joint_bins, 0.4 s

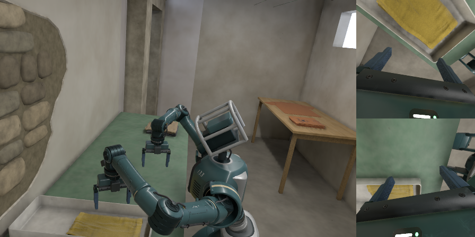R joints 132 31 -100 111 -52 89 -28, 344 -83 223, 1 1 -100, -97 -24 -1, 110. L joints 119 48 -95 92 -70 105 -17, 459 256 221, 1 0 -100, -89 -46 -1, 110. Torso joints 260. Base. Camera 217 1096 866, 3 -95 -31, -99 -6 10

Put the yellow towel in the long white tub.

134 162 127 144 127 142 102 255 139 148 131 164 139 132 173 254 128 128 128 128
